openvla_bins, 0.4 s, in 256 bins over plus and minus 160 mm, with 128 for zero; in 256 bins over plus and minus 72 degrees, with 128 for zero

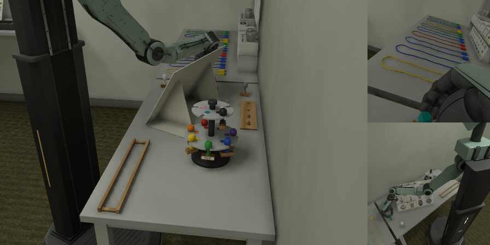R 60 -259 1879, -33 79 52, 25 -46 85, 19, tips 19 37 149, 31 75 151, 8 74 150, -13 48 79. Base. Camera 728, 0 -88 -47

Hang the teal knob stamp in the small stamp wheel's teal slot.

128 128 128 128 128 128 4 129 137 125 127 127 127 128 126 127 128 128 125 128 128 128
